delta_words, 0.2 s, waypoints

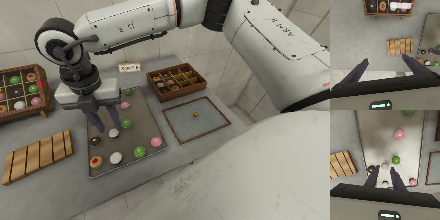R -175 354 236, 0 100 0, 99 0 16, 42. L -469 207 108, 0 100 0, 83 0 55, 128. Head -33 49. Camera 409, 0 76 65, 100 0 0

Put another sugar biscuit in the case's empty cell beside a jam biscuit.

R right 1 down 17 near 1 close 3 L right 0 tipaway 0
